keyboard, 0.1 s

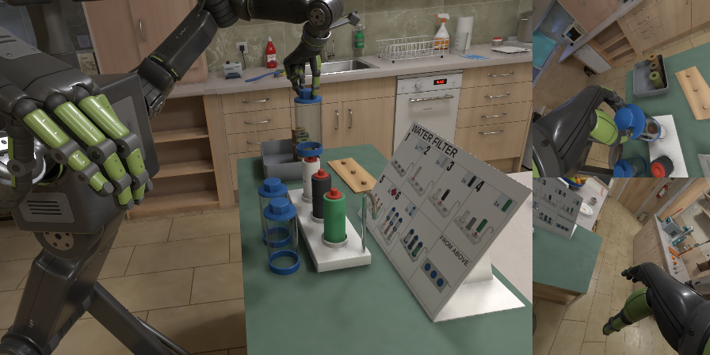R -178 134 307, 0 100 0, 98 0 -19, 96, tips 15 -12 123, 21 106 124, 4 106 125, -13 107 122, -28 104 102. L 89 235 1033, 1 100 0, 51 -1 -86, 38, tips 16 -19 124, 24 -73 125, 6 -72 125, -10 -42 56, -22 -41 51. Base. Camera 595, -4 42 91, 100 9 0

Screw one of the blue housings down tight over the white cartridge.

R> w1 L> f2 w1 x15
